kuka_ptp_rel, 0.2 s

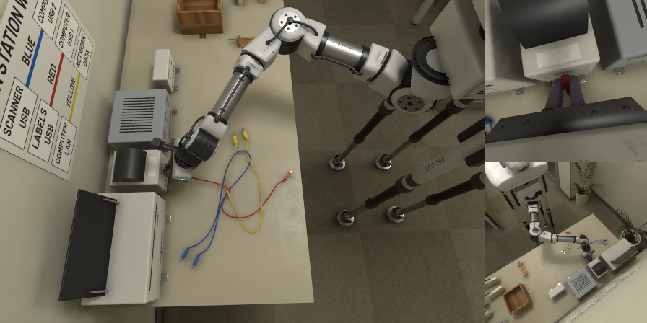R joints 30 99 -101 89 67 -63 69, 915 131 64, 57 -1 -82, 0 -100 0, 15. Torso joints 558. Base. Camera 687 420 890, 0 -35 -94, -100 3 -2

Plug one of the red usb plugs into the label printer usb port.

PTP_REL {A1 0.01, A2 -0.01, A3 -0.01, A4 0.03, A5 -0.05, A6 0.02, A7 0.05}
GRIP(30.7)
